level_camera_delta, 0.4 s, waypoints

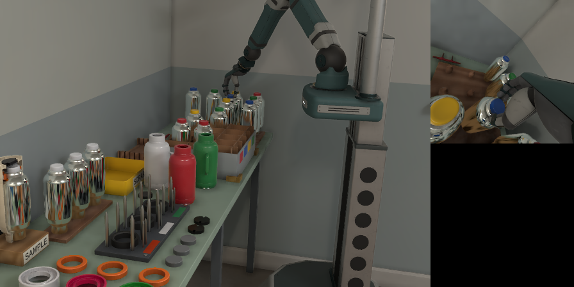R 91 489 2566, -1 100 1, -60 -2 80, 41, tips 15 19 124, 24 74 125, 6 75 125. Base. Camera 689, 1 27 96, 100 -4 0

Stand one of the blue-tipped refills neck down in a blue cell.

R500503501500500500487t500506500i500491500m500493500 B500500500
